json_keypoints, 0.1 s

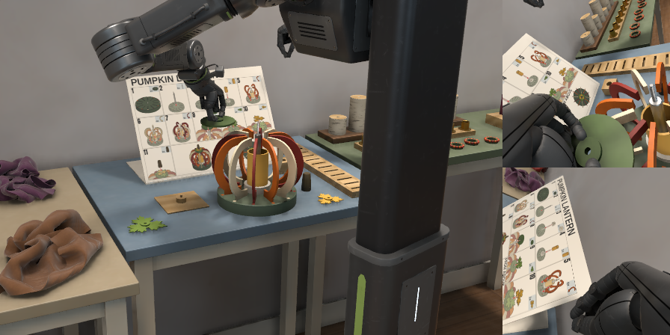R 574 -327 1111, 0 0 -100, 82 58 0, 0, tips 13 37 104, 20 44 105, 5 42 106, -8 35 51, -18 34 46. L 424 51 1009, -18 -4 -98, -50 87 5, 13, tips 15 -22 91, 15 -58 92, 5 -37 55, -8 -35 49, -18 -34 45. Base. Camera -823 1020 1472, 71 -61 -35, -65 -76 1
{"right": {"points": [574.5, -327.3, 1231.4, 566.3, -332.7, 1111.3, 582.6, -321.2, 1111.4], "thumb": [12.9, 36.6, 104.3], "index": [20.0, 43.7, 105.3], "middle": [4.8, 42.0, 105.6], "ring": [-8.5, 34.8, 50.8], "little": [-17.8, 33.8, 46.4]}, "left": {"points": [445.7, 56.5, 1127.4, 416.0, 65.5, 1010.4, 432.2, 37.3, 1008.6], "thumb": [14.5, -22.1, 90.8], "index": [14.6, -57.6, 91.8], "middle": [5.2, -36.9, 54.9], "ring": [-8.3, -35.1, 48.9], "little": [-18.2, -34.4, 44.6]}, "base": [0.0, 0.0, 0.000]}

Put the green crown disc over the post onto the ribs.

{"right": {"thumb": [13.1, 41.2, 102.8], "index": [19.4, 41.5, 104.5], "middle": [4.7, 40.0, 103.9], "ring": [-8.6, 34.9, 50.6], "little": [-18.2, 33.9, 46.4]}, "left": {"points": [424.0, -5.6, 1151.5, 395.6, -1.4, 1034.6, 405.5, -18.8, 1033.2], "thumb": [14.7, -26.2, 89.4], "index": [14.6, -52.5, 89.7], "middle": [5.2, -36.9, 54.7], "ring": [-8.3, -35.1, 48.7], "little": [-17.9, -34.5, 45.1]}}
